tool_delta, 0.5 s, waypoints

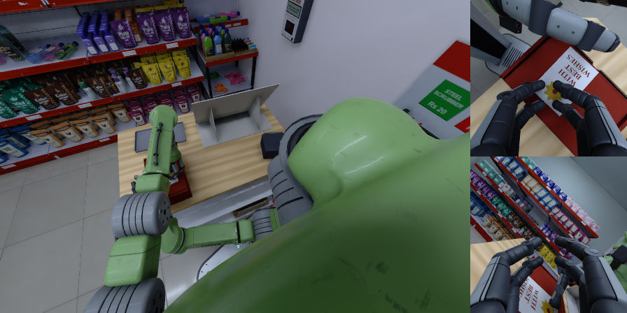R -349 558 256, -62 -17 77, 60 -73 32, 19, tips 18 -18 146, 18 17 147, -18 17 147, -18 -17 147. L -269 618 314, -13 93 -34, -93 0 36, 11, tips 19 14 147, 18 -13 147, -18 -13 146, -18 14 147. Base. Head -41 57. Camera 1580, 0 84 54, 100 0 0

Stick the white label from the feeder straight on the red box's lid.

R545441455514508479500t500500501i500500500m500500500r500499500 L508501492503496489508t500504500i500496500m500496500r500503500
